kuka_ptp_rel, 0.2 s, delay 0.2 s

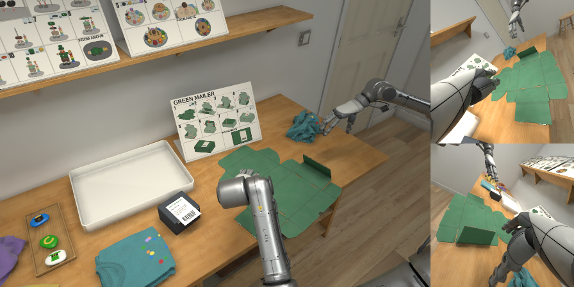R joints 27 59 -19 113 86 -64 -22, 608 -284 1003, 9 15 -99, 49 85 17, 104, tips 9 -11 133, 25 112 135, 7 113 135, -11 113 131. L joints 24 43 -4 113 76 -82 -24, 607 276 1003, 9 -15 -98, -49 85 -18, 38, tips 29 -101 105, 28 -150 110, 5 -160 115, -19 -152 110. Torso joints 784. Base. Camera 174 795 1780, 59 -52 -62, -67 -74 -2

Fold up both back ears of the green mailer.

L: GRIP(0.0)
L: SET_thumb({thumb_x -0.7, thumb_y 5.7, thumb_z -3.2})
L: SET_index({index_x 0.3, index_y 14.5, index_z 8.1})
L: SET_middle({middle_x 0.9, middle_y 40.5, middle_z -51.0})
L: SET_ring({ring_x 4.9, ring_y 61.3, ring_z -47.1})
